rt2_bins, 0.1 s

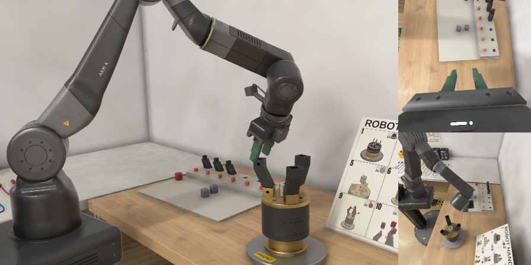R 527 -254 185, 23 48 -85, 97 -11 21, 37. Base. Camera -393 -896 466, 72 67 -19, 67 -74 -4

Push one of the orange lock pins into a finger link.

0 144 138 118 147 127 116 168 128 128 128
